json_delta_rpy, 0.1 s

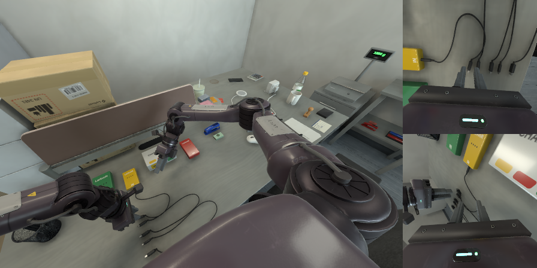R 475 -43 108, -32 65 -69, 46 -54 -71, 29. L 368 105 65, -1 -14 -99, -100 1 0, 19. Base. Camera 123 -43 667, 57 -37 -74, -54 -84 0

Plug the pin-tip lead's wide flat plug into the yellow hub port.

{}
